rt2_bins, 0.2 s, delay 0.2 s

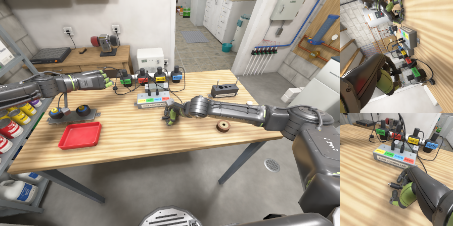R 520 -45 -4, -2 47 -88, 100 4 0, 15, tips 17 26 106, 17 68 107, 6 44 74, -10 41 66, -21 39 59. L 668 212 138, 89 -20 -41, 21 98 -3, 2, tips 18 -35 105, 18 -58 107, 6 -45 62, -10 -43 55, -22 -42 51. Base. Camera 101 -10 503, 67 -9 -74, -13 -99 0

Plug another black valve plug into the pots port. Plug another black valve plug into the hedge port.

0 128 128 128 128 128 128 232 128 132 128 128 124 128 128 128 128 128 128 128 128 128 128 128 128 128 128 128 128 255 128 128 128 128 128 128 128 128 128 128 128 128 128 128 128 128 128 128
